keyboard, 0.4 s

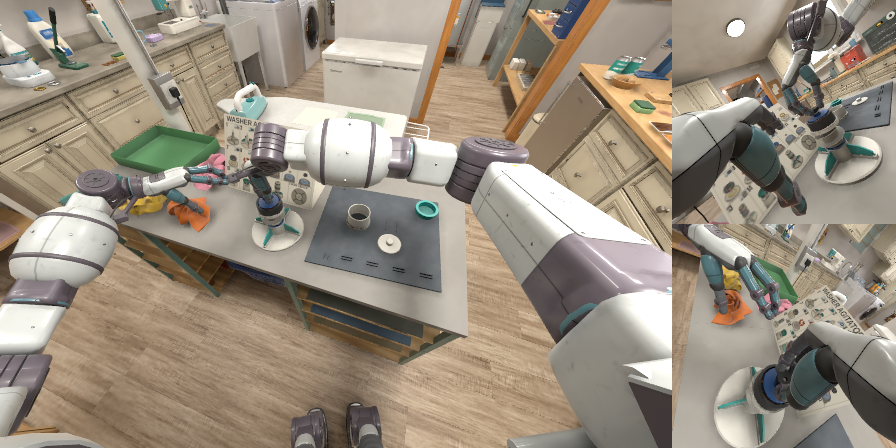R -226 511 513, -1 100 -1, -56 0 83, 19, tips 20 37 153, 34 75 154, 8 79 154. L -413 526 527, 52 80 28, -70 60 -39, 119, tips 21 14 152, 30 -130 154, 6 -130 154. Base. Head -6 52. Camera 701, 0 79 61, 100 0 0

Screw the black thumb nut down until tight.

R> d1 r2 w2 e14 thumb -5 -28 9 index 2 15 5 middle -1 11 5
